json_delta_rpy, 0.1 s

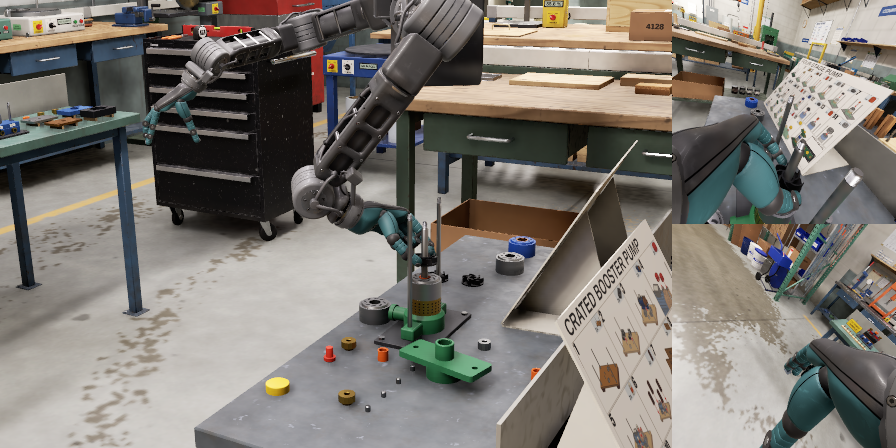R 612 -174 208, 0 0 -100, 100 0 0, 96, tips 15 -12 123, 21 106 124, 4 106 125, -13 107 122. L 86 554 142, -62 42 -66, 57 82 0, 24, tips 16 -18 124, 15 -71 125, 7 -44 63, -10 -42 56. Base. Camera 277 2028 663, -3 -95 -30, -100 4 -2

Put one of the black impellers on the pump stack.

{"left": {"position": {"x": -0.4, "y": -0.1, "z": -6.4}, "grip": 0.10}}
